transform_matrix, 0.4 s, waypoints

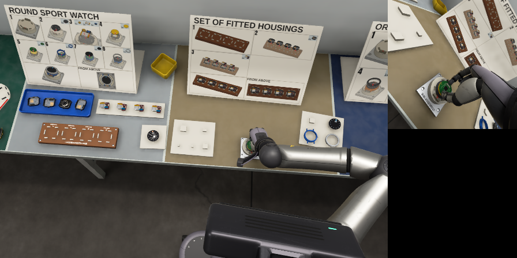R 441 -89 46, 0 0 -100, 100 6 0, 12, tips 13 23 104, 13 57 105, 5 38 53, -8 36 47. Base. Camera 65 110 1165, 36 0 -93, -3 -100 -1
matrix: -0.058 0.998 -0.002 0.441 0.998 0.058 0.001 -0.089 0.001 -0.002 -1.000 0.046; gripper: 0.012; thumb: 0.013 0.023 0.104; index: 0.013 0.057 0.105; middle: 0.005 0.038 0.053; ring: -0.008 0.036 0.047
base: 0.000 0.000 0.000

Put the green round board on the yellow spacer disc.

matrix: -0.054 0.999 -0.001 0.440 0.999 0.054 0.001 -0.088 0.002 -0.001 -1.000 0.043; gripper: 0.000; thumb: 0.014 0.029 0.102; index: 0.014 0.051 0.103; middle: 0.005 0.037 0.053; ring: -0.008 0.036 0.046
